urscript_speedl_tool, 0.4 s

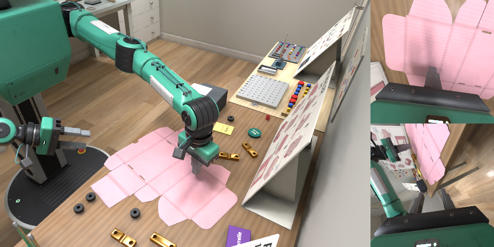R -298 550 592, 85 41 32, -43 90 -2, 44. L 46 593 516, 1 100 0, -72 0 69, 0. Base. Camera 632, 1 63 78, 100 -2 0

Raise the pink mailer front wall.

speedl(in_tool([-0.009, 0.019, 0.019, 0.20, 0.07, 0.10]), a=5) # right
rq_move(153) # right
speedl(in_tool([0.006, -0.004, 0.015, -0.01, 0.00, 0.02]), a=5) # left
rq_move(255) # left
set_base([0.000, 0.000, 0.000])
